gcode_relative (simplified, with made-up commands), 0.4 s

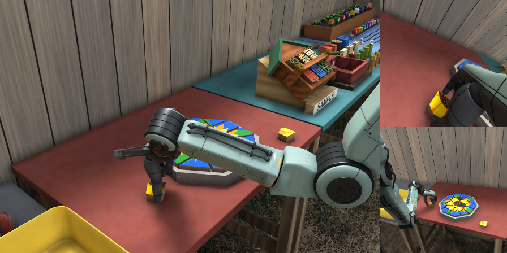R 626 129 34, 0 0 -100, 73 -68 0, 40, tips 20 15 149, 20 96 150, 8 52 90, -14 48 80. Base. Camera 96 667 606, 54 -70 -47, -79 -61 0

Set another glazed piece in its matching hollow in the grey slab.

G91 G1 X0.3 Y-0.2 Z-1.6 A0.0 B0.0 C0.0 S17.4
M100 (thumb) 0.4 7.9 -0.4
M100 (index) 0.4 -8.9 -0.4
M100 (middle) 0.0 0.0 -1.1
M100 (ring) 0.0 -0.6 -1.1
